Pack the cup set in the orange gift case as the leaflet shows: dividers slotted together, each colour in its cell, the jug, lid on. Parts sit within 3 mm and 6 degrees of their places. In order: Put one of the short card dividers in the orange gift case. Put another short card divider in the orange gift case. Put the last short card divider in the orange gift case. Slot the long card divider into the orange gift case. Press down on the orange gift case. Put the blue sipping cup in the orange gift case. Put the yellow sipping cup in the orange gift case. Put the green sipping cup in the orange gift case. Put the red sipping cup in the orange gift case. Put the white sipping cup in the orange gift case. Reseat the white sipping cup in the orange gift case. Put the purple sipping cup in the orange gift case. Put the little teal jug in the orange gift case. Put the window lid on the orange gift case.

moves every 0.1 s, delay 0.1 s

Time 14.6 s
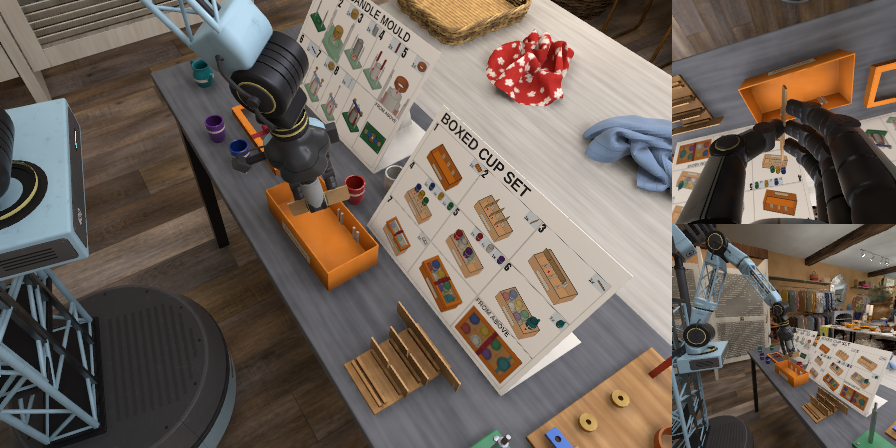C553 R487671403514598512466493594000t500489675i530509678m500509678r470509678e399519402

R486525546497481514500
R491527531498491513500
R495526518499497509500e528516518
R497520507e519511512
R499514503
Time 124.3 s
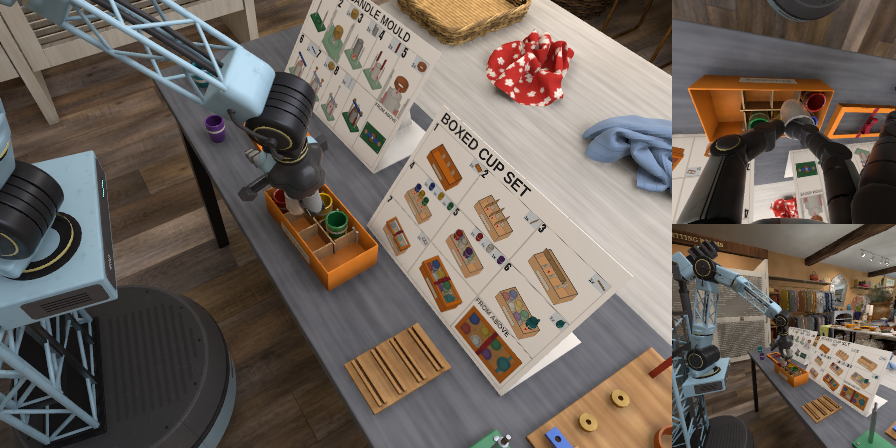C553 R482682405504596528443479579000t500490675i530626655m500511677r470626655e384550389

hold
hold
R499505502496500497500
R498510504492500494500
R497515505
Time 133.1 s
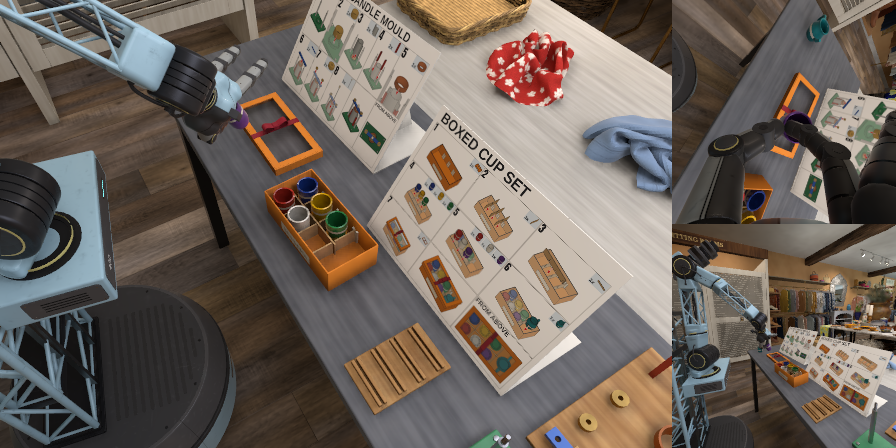C553 R445670448501579561537443574000t500488675i530626655m500510677r470626655e351547393

R543475456483477489500
R545482454480474491500
R547490453478473493500
R547496453478474496500
R545502455480476503500
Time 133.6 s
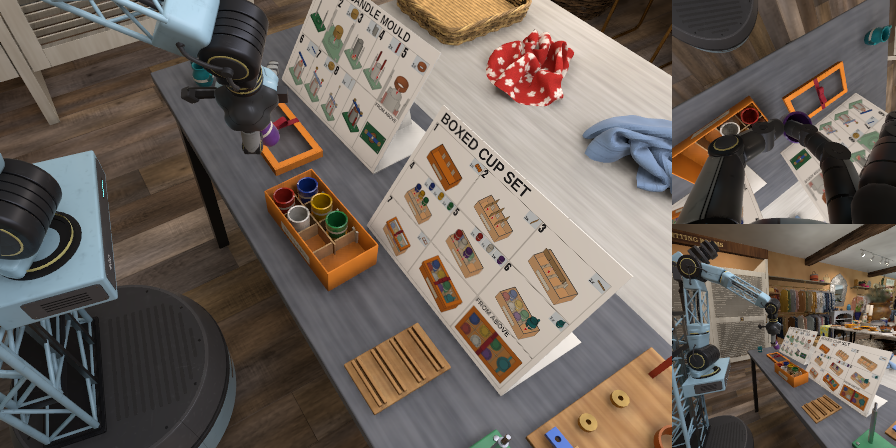C553 R466662424493595532492468594000t500488675i530626655m500510677r470626655e366548392

R542506457482479509500
R538510461484482513500e572515496
R533513465488484515500
R530514468490485516500
R528519470492486517500e569527501
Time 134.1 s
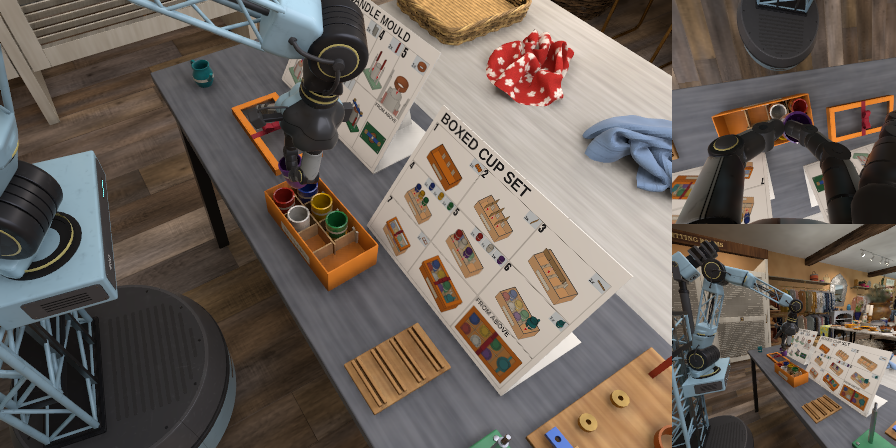C553 R483666404467594505467484593000t500488675i530626655m500510677r470626655e399555390

R526525472494486518500e569531502
R521529477496489515500
R514529486498493509500
R505523494
R501516498
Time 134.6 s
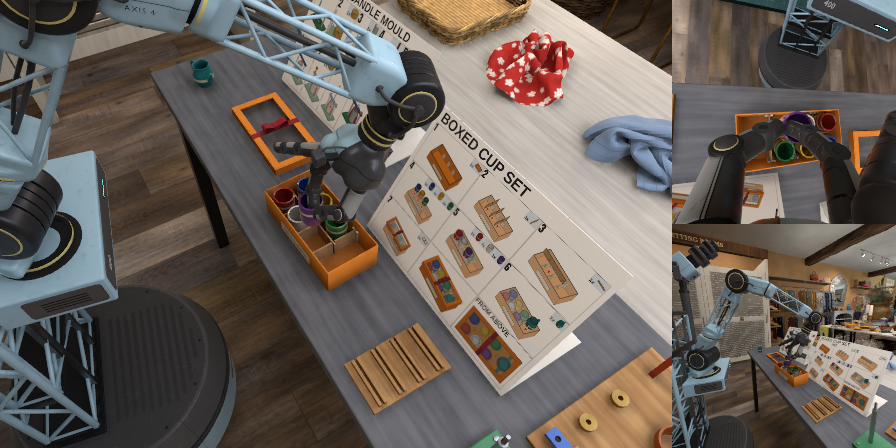C553 R491678394449586494456480588000t500488675i530626655m500510677r470626655e423567390

R500511499
R500508500
R500506500
hold
R500501500
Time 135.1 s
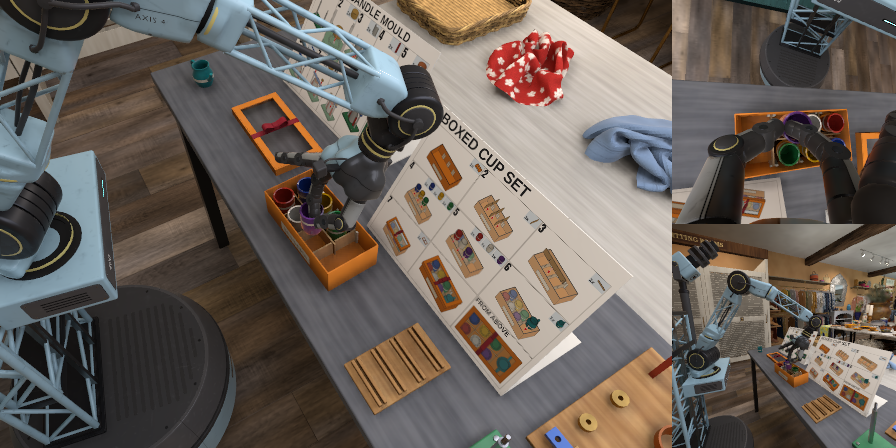C553 R491682394449586493456481588000t500488675i530626655m500510677r470626655e424567390

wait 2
R499506504498500498500
R497512506496500496500
R497517506496499497500
R499519502
R501523500
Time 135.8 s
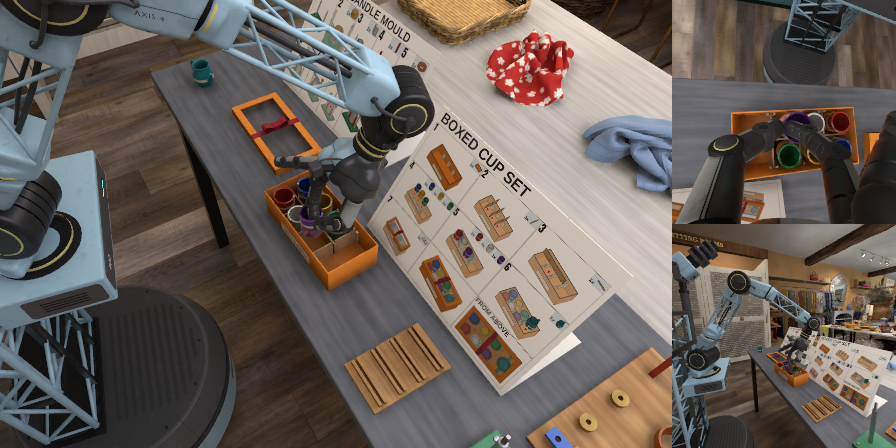C553 R490687396452587489455486588000t500488675i530626655m500510677r470626655e425568392

R500524500
R500522500
R500520500
R500515500
R500510500
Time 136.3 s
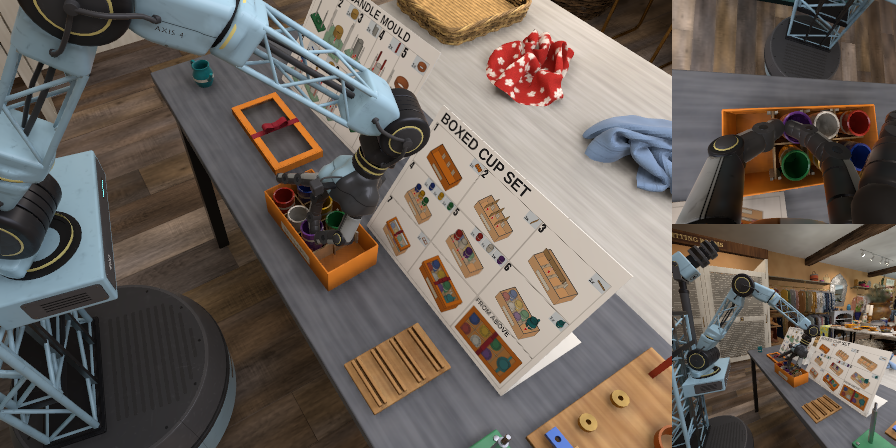C553 R491698396452587489455486588000t500488675i530626655m500510677r470626655e430571392

R499505500
hold
R500500500
hold
hold
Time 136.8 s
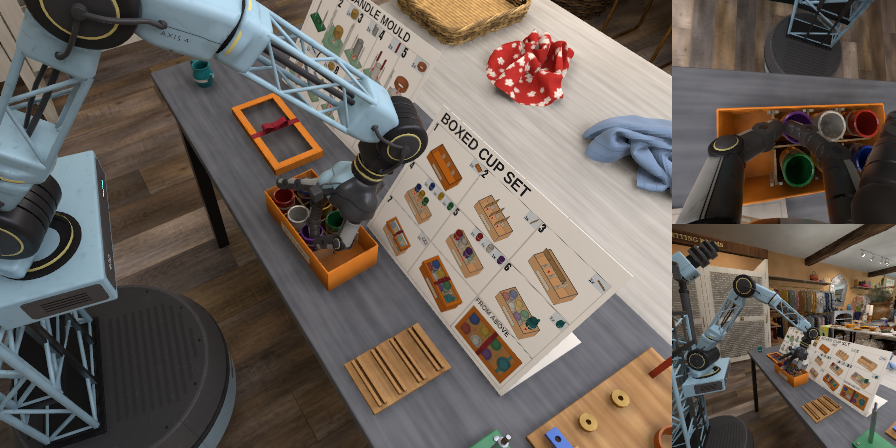C553 R490700396453587489455486588000t500488675i530626655m500510677r470626655e430572392

R500499500
hold
hold
hold
Rt500493500m500508500
Rt500489500m500507499
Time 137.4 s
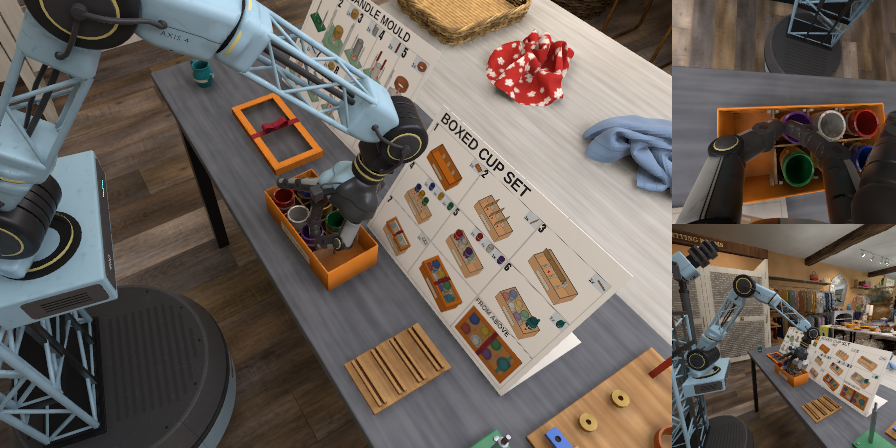C553 R491700396453587489455486588000t500488675i530626655m500510677r470626655e430571392

Rt500487500m500507499
Rt500495500m500505500
Rt500501501m500502501
Rt500504501m500500502
hold
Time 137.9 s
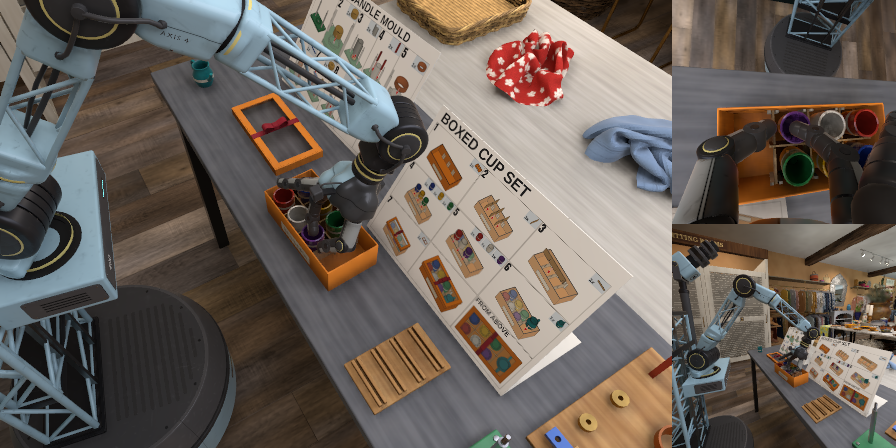C553 R491700396453587489455486588016t500479675i530626655m500518677r470626655e430571392

hold
hold
hold
R500488500
R499476502500502499500
R489468514501509496500
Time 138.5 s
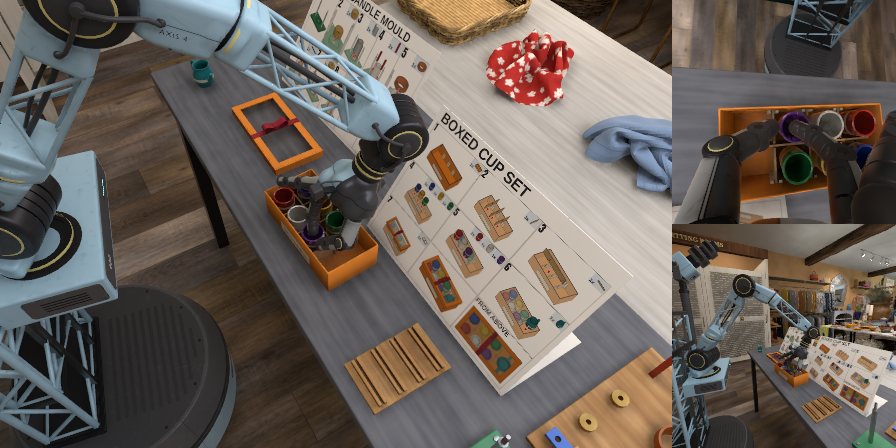C553 R491695396453588489455487588012t500481676i530626655m500517678r470626655e428570392

R478469528502518493500
R469472540503524490500
R465476546504526489500
R462480549505527488500
R461481551506527489500
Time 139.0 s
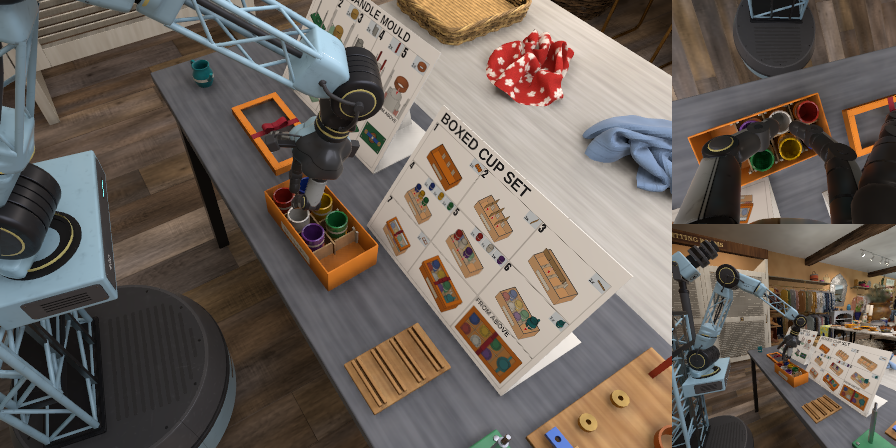C553 R477683416468594509489487599012t500482676i530626655m500517678r470626655e402556394

R461482552507527490500
R462483553508528491500
R462484554508528493500
R461485554508529494500
R462487555507530496500
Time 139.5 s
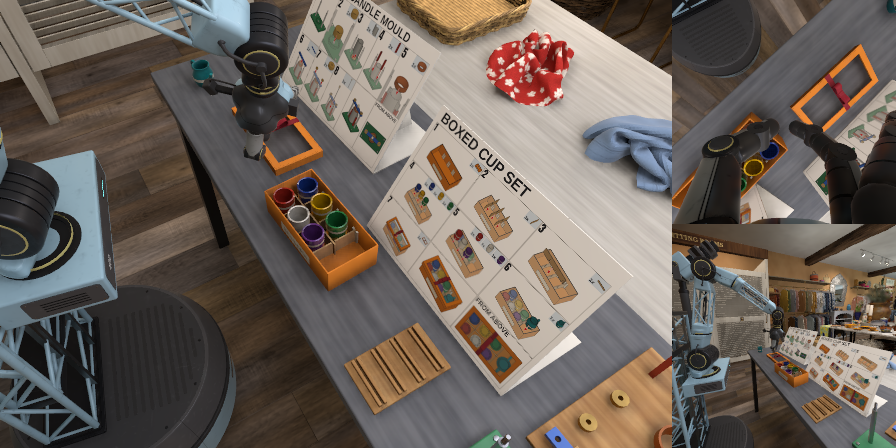C553 R459674442492595529533475591012t500482676i530626655m500517678r470626655e370548394

R462488555506530498500
R465490552505529500500
R469492549504528501500
R472493545504526502500
R475495541503523502500
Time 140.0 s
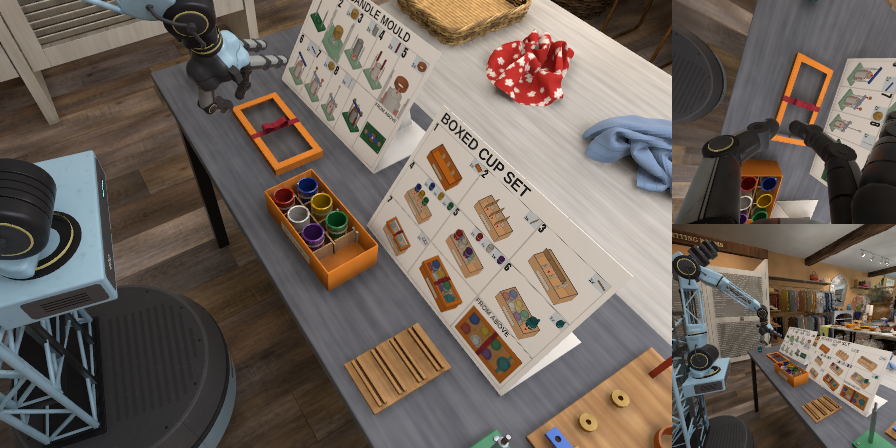C553 R443670468509593535572470562012t500482676i530626655m500517678r470626655e350547393

R477496538502522502500
R478497537501521502500
R479497535501520503500
R480498533501519504500
R481499533501519504500
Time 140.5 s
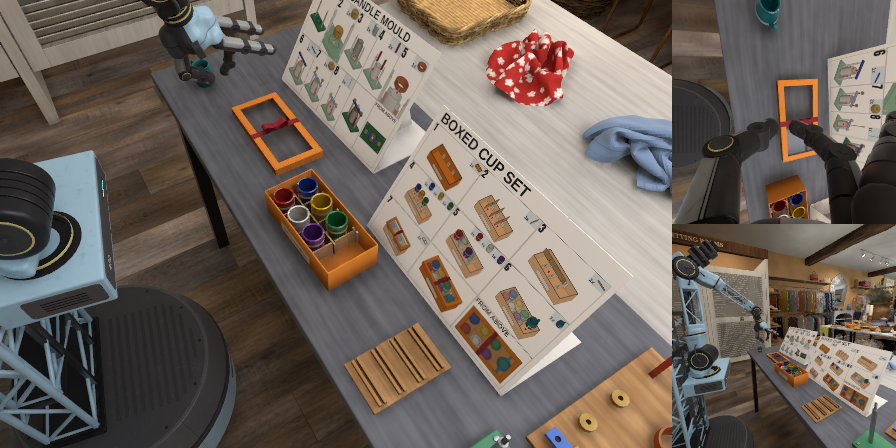C553 R432668486517594531591473532012t500482676i530626655m500517678r470626655e347548395

R483500533500519504500e508500510
R484500532499518504500
R485501530499517504500
R484501530500517504500
R485502530499517505500
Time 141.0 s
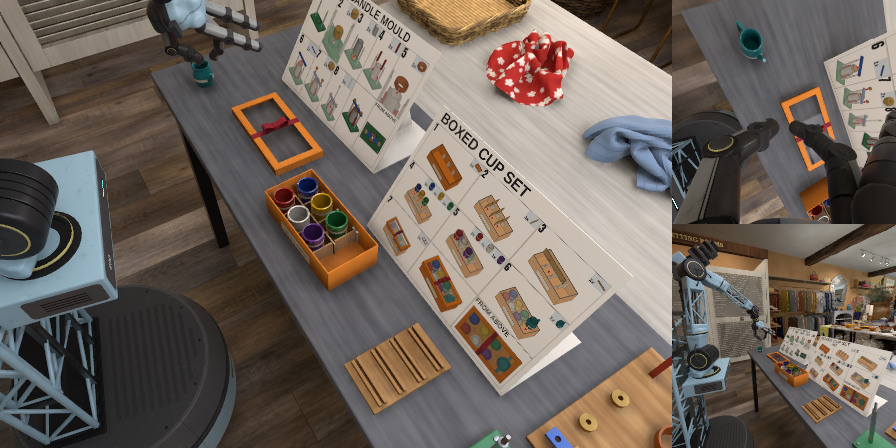C553 R424668501519595524598480502012t500482676i530626655m500517678r470626655e355548399

R486504530498516505500
R487506530497516506500
R486505530497516506500
R486507531496514505500
R487511533494511505500
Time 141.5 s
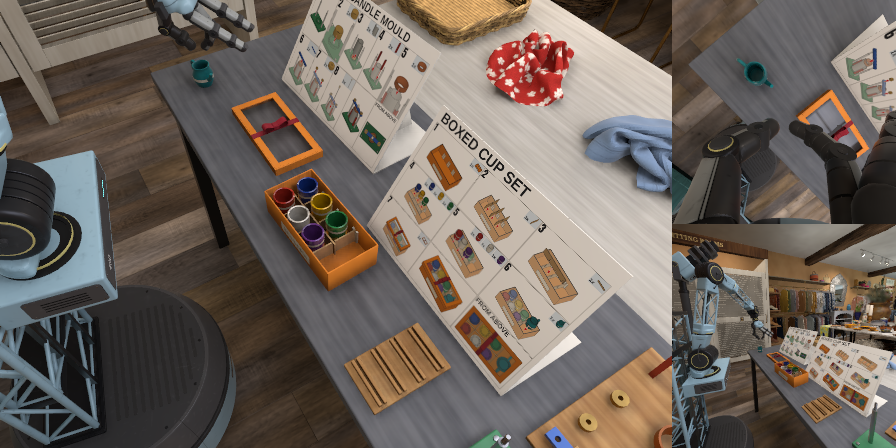C553 R417671516515598514596489476012t500482676i530626655m500517678r470626655e379550407

R486514535493509505500
R487517535493507505500
R487523533492504505500
R489528529492501504500
R493529520494500503500
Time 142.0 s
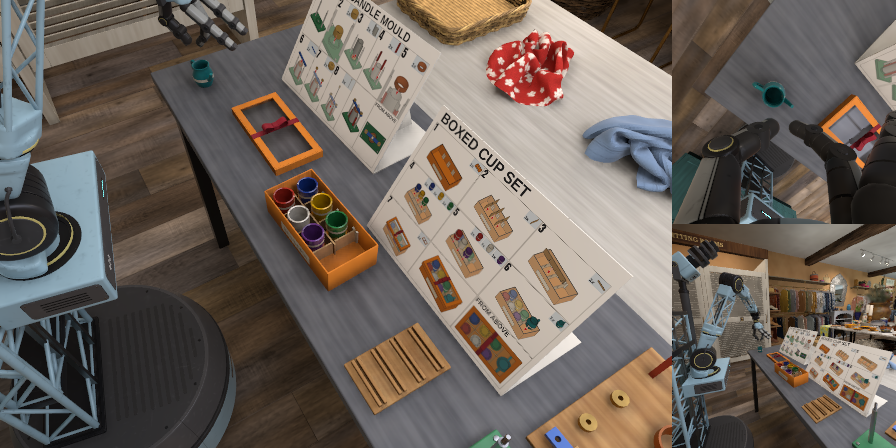C553 R411681533508600499594492467012t500482676i530626655m500517678r470626655e400562429

R496524510
R499516502e509507509
R500510500
R499505500
hold
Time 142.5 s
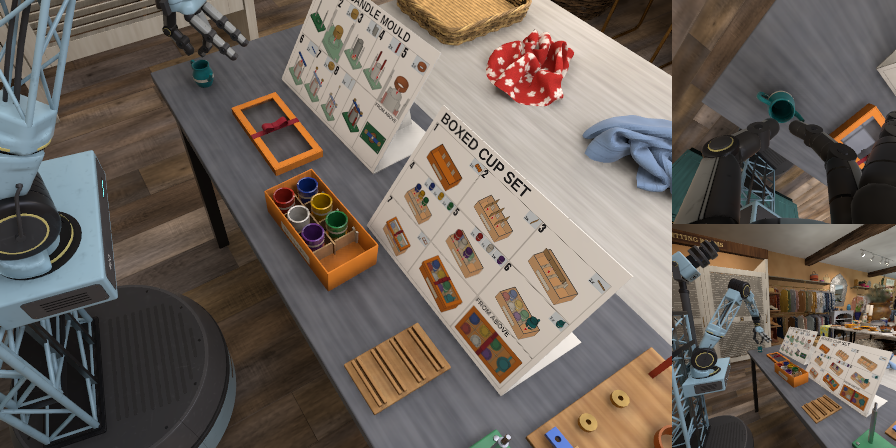C553 R410689535507600497594493467012t500482676i530626655m500517678r470626655e405566435

hold
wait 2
Rt500494500m500506500
Rt500483501m500509500
Rt500482501m500509500
Rt500483500m500510500
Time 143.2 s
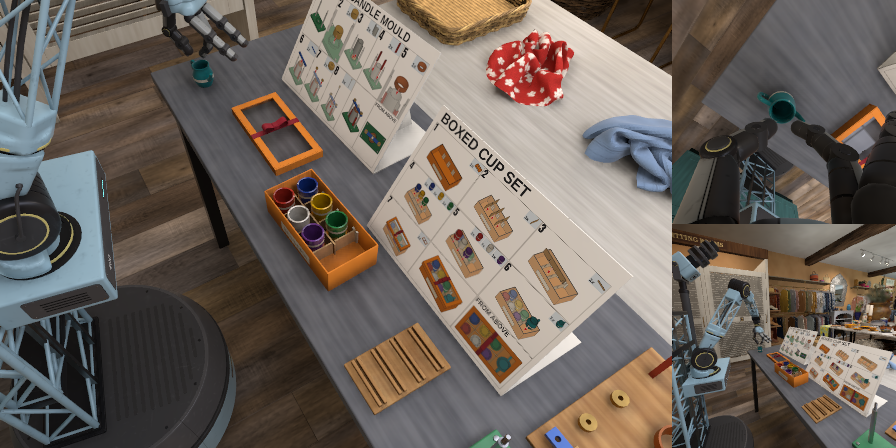C553 R409689535507600497594493467027t500472676i530626655m500523678r470626655e405566435

Rm500511500
Rm500511500
Rm500508500
hold
hold
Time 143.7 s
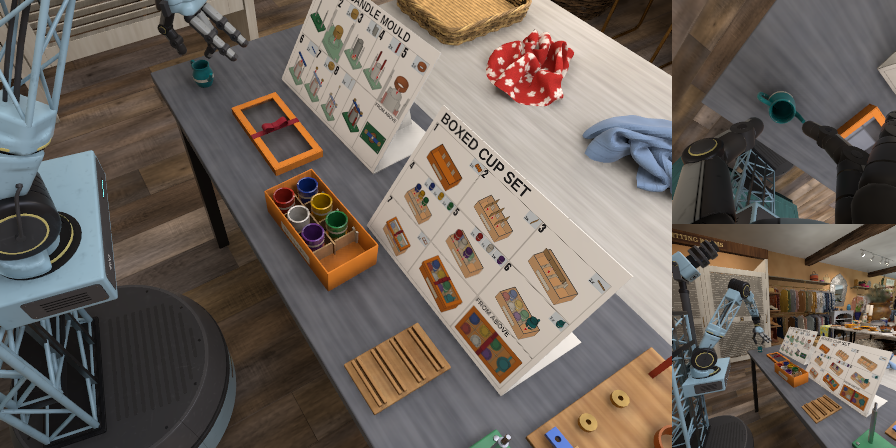C553 R409689535507600497594493467055t500459676i530626655m500538678r470626655e405566435

hold
R500509501500501499500
R501517502500502499500
R500523502
R501521501
R500518500
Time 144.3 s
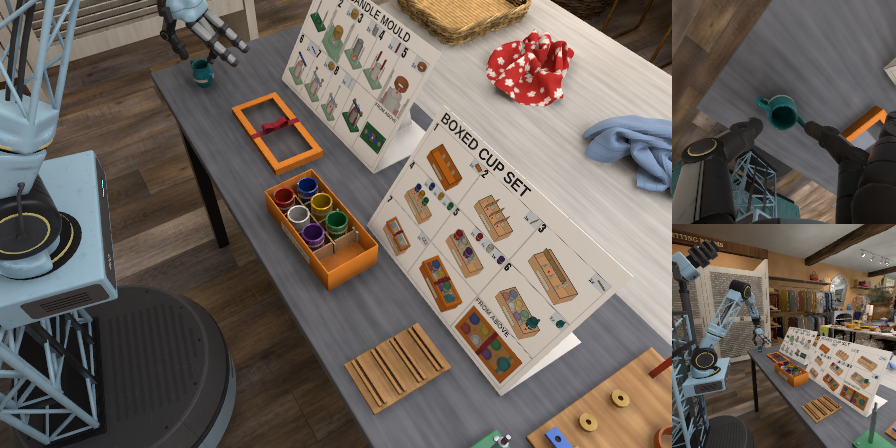C553 R410696536507600497594492466056t500459676i530626655m500538678r470626655e406568439

R499513500
R500506500
hold
hold
hold
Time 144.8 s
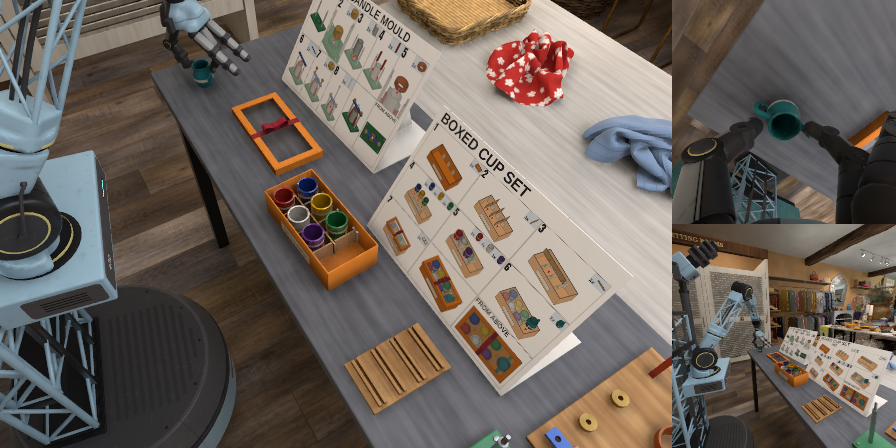C553 R410700536508600497594492466056t500459676i530626655m500538678r470626655e407569440

Rt500510500m500490500
hold
hold
Rm500495500
Rt500505500m500493499
Rt500507499m500490498
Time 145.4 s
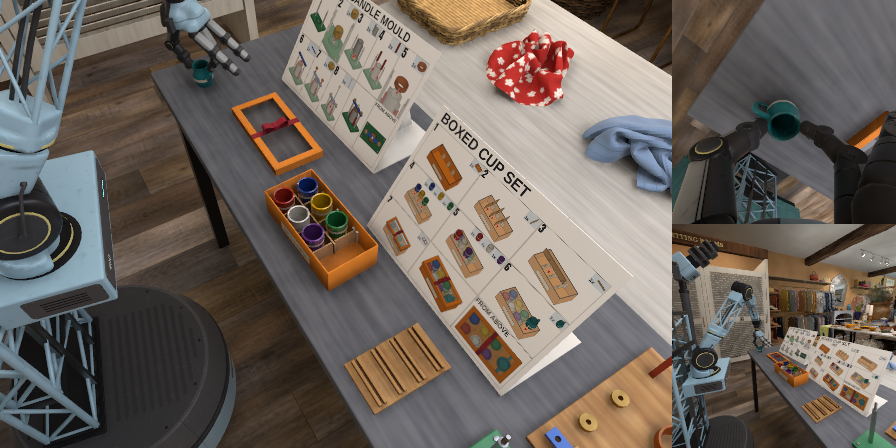C553 R410700536508600497594492466039t500468676i530626655m500531679r470626655e407569440

Rt500508499m500489498
Rt500509498m500487497
Rt500510497m500485496
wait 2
R503491495501502500500
R508481488502504499500e494488480
R516471477505508498500
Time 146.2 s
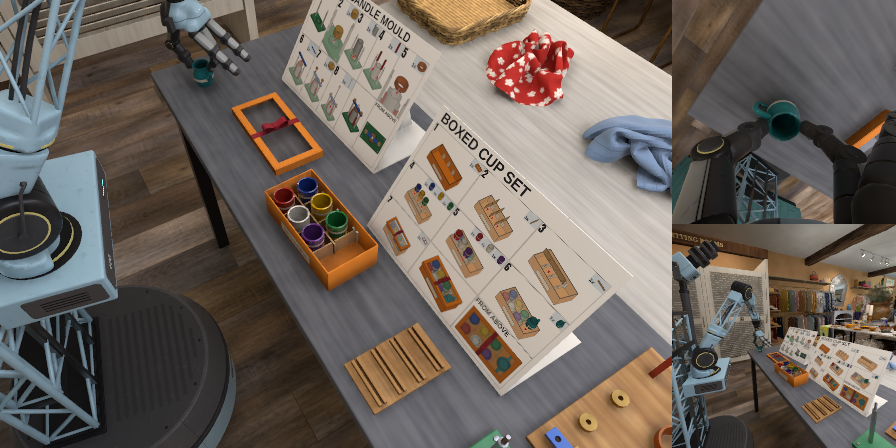C553 R411697534508600498593492463038t500469676i530626655m500531679r470626655e406567437

R521469468508511497500
R524469462510513496500
R525471460511513496500
R526473461510513496500
R527473460509514496500
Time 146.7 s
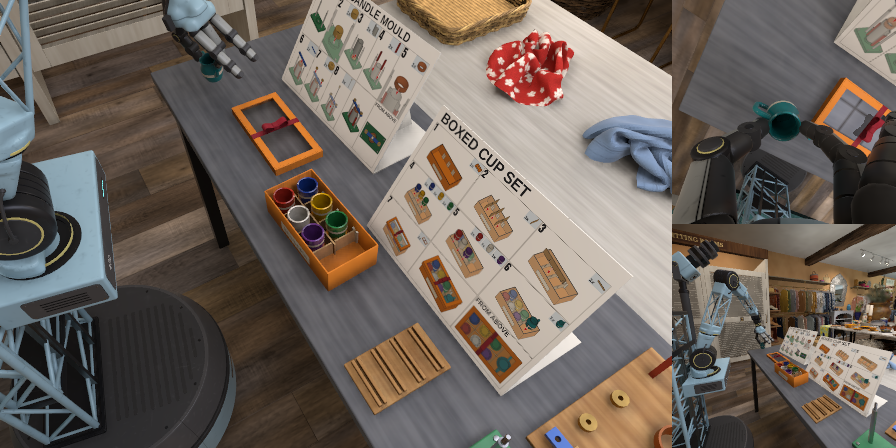C553 R423683517515598512582494444038t500469676i530626655m500531679r470626655e387553413

R526473459508514495500
R527474457508514495500
R528474455508514496500
R531474452507515496500
R532474450507516496500
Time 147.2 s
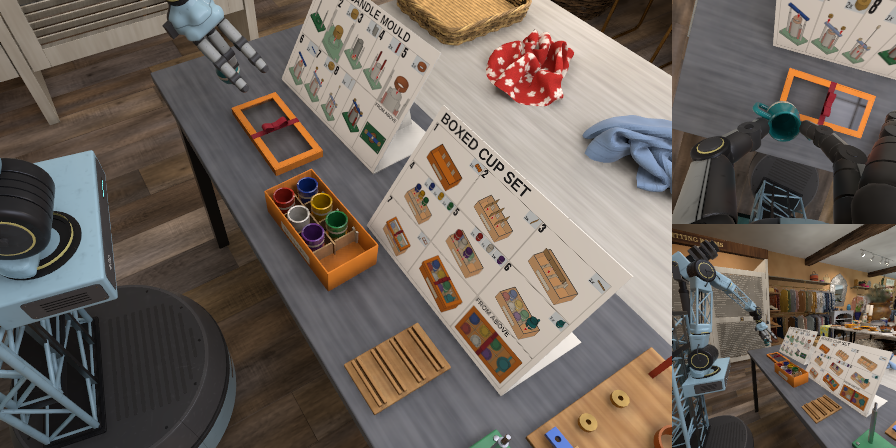C553 R437669495526594521566499424038t500469676i530626655m500531679r470626655e359547399

R532476448506517496500
R532478446505518497500
R533480446503519498500
R533482446502520499500e477503501
R533485445501520500500
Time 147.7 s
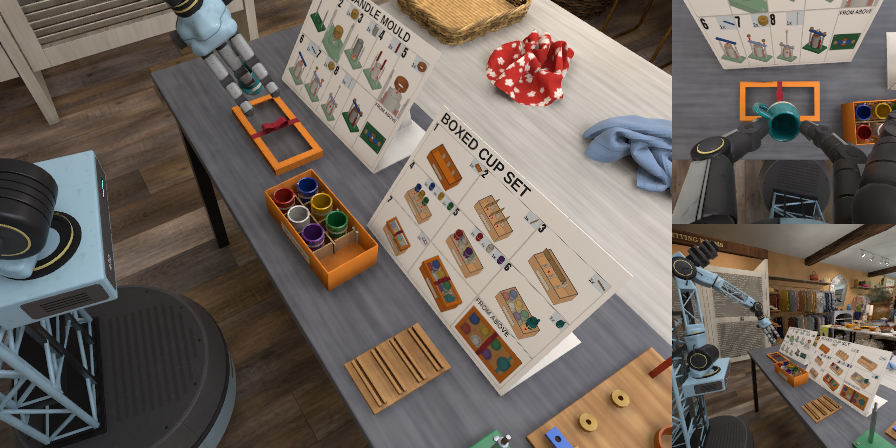C553 R453659469537591520539504408038t500469676i530626655m500531679r470626655e341548395

R533488443501521501500
R533491443501521501500
R533494442501522501500
R533498443502522501500
R534501442502522501500
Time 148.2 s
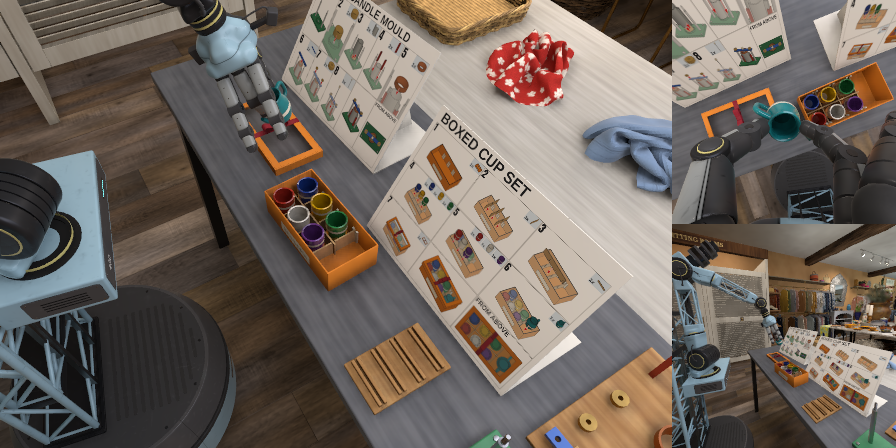C553 R469654440540591509504509400038t500469676i530626655m500531679r470626655e340548397

R534504442502522501500
R533507443502522502500e529497495
R534512444502523504500e540497491
R535517446501522508500e552499489
R535520450499519512500
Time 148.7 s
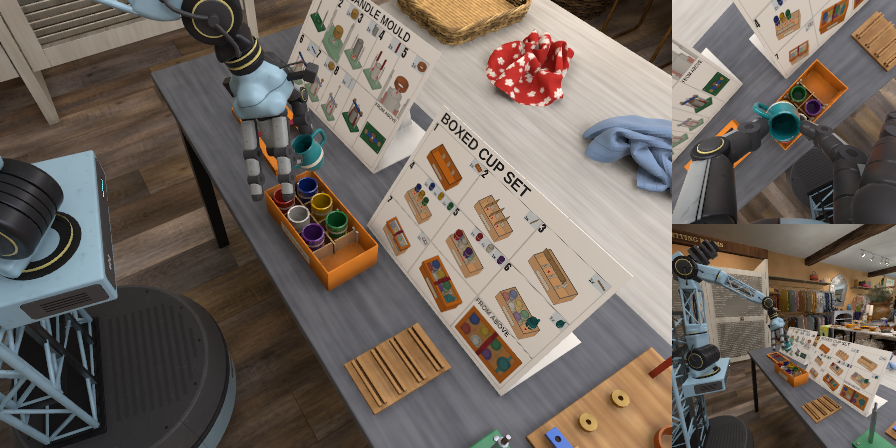C553 R486659411535594499466512407038t500469676i530626655m500531679r470626655e357547394

R533522456498515516500
R530523462498511518500
R527525469498506519500
R523527474498502518500e568517495
R518526481498500515500e555516498
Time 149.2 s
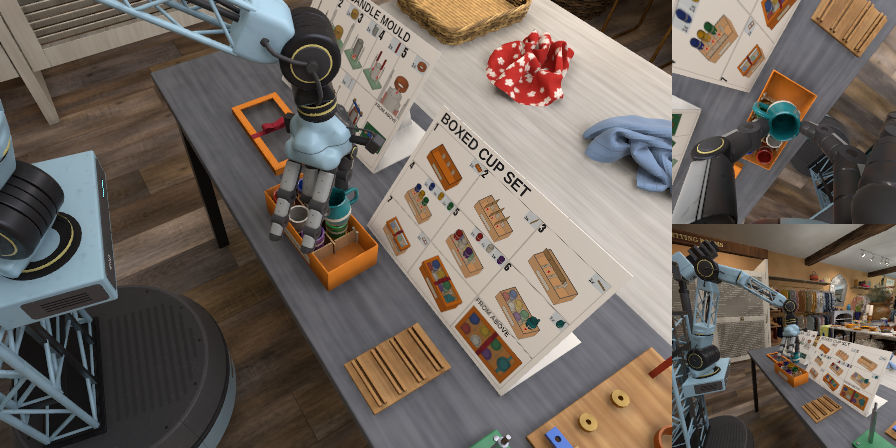C553 R499671393505600493450496414038t500469676i530626655m500531679r470626655e391552389

R511524488499500509500e539513499
R505518494500500504500e521508498
R501513497
R500508501
R500506501
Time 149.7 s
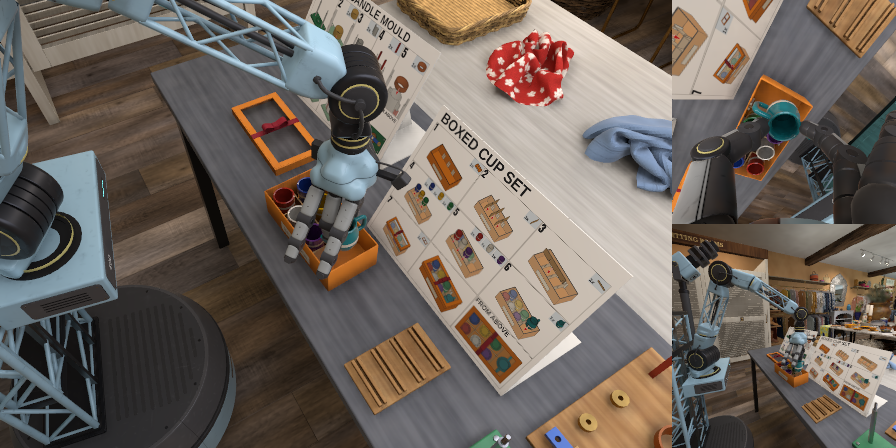C553 R502680389496600493450492414038t500469676i530626655m500531679r470626655e403556388

R500505500
R500503500
hold
hold
R500506500
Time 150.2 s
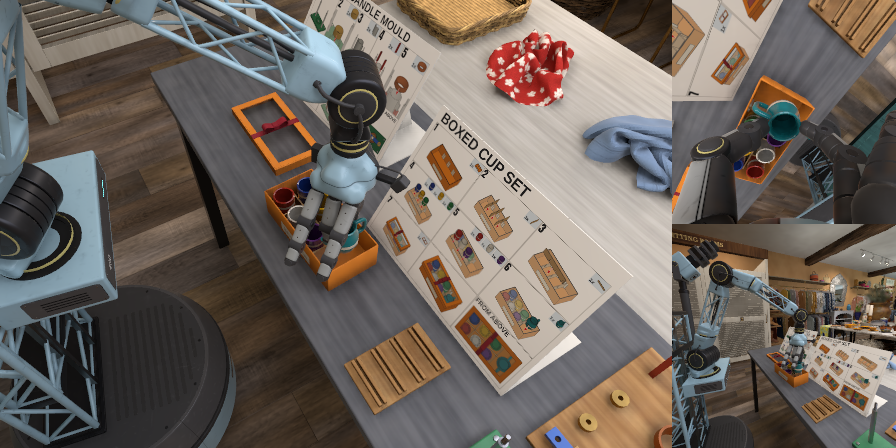C553 R502681389496600493450492414038t500469676i530626655m500531679r470626655e403557388

R499513501500499500500
R499519501
R500519501
R500522500
R500524500
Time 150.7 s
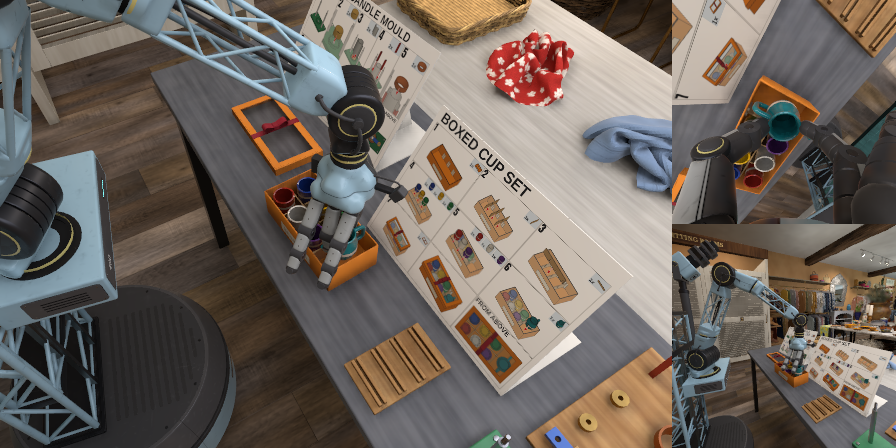C553 R502690390496600493451491413038t500469676i530626655m500531679r470626655e407558389

R500523500
R500519500
R500515500
R499510499
hold
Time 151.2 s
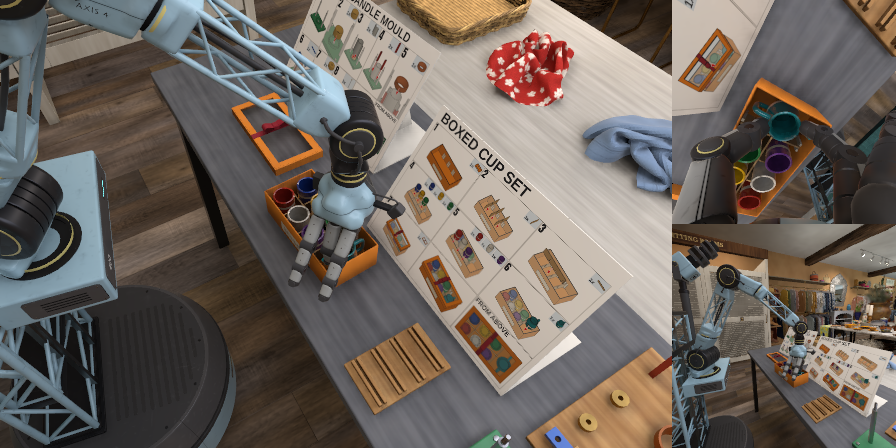C553 R502699390496600492451491413038t500469676i530626655m500531679r470626655e412561389

R500501500
hold
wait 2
Rt500484500m500510500
Rt500481499m500512500
Rt500481499m500512500
